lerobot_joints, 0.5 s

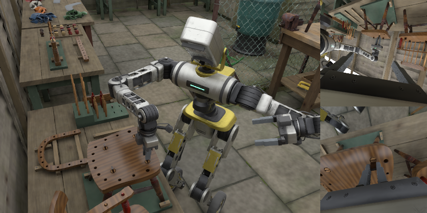R joints 90 14 -81 85 87 -99 101, 464 -17 307, 3 -2 -100, 52 85 0, 17. L joints 131 123 -95 122 147 -84 -48, 254 328 474, 38 -86 -34, 91 41 0, 110. Torso joints 316. Base. Camera 1049 451 1089, -67 -47 -58, -59 81 3
{"right_j1.pos": 89.8, "right_j2.pos": 14.1, "right_j3.pos": -81.1, "right_j4.pos": 84.6, "right_j5.pos": 87.0, "right_j6.pos": -99.1, "right_j7.pos": 101.5, "right_grip.pos": 15, "left_j1.pos": 130.5, "left_j2.pos": 122.7, "left_j3.pos": -94.8, "left_j4.pos": 122.0, "left_j5.pos": 147.1, "left_j6.pos": -84.4, "left_j7.pos": -48.0, "left_grip.pos": 100, "t1.pos": 316.3, "forward.pos": 0.0, "left.pos": 0.0, "turn_left.pos": 0.0}

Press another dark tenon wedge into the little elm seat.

{"right_j1.pos": 88.8, "right_j2.pos": 14.5, "right_j3.pos": -81.5, "right_j4.pos": 85.2, "right_j5.pos": 86.2, "right_j6.pos": -98.2, "right_j7.pos": 101.5, "right_grip.pos": 0, "left_j1.pos": 130.5, "left_j2.pos": 122.7, "left_j3.pos": -94.8, "left_j4.pos": 122.0, "left_j5.pos": 147.1, "left_j6.pos": -84.4, "left_j7.pos": -48.0, "left_grip.pos": 100, "t1.pos": 316.3, "forward.pos": 0.0, "left.pos": 0.0, "turn_left.pos": 0.0}
